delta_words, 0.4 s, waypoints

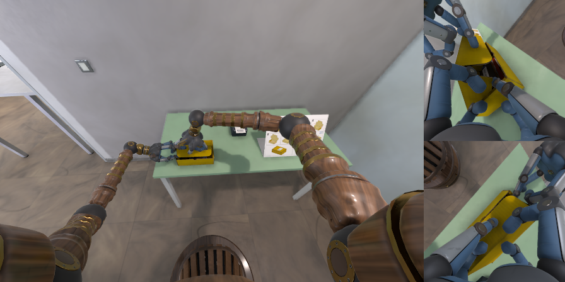R -139 711 533, -24 97 2, -5 -4 100, 16, tips 0 -1 179, 34 0 132, 0 34 132, -34 0 132. L -231 781 554, 93 36 5, 2 9 -100, 15, tips 0 0 179, 34 0 132, 0 -34 132, -34 0 132. Base. Camera 865, 0 75 66, 100 0 0

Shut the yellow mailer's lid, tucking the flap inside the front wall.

R down 16 away 19 tipaway 10 cw 1 tipleft 1 open 2t500498501i500500500m500500500r500500500 L down 4 tipaway 0 open 2t500502501i500500500m500500501r500500500 B500500500
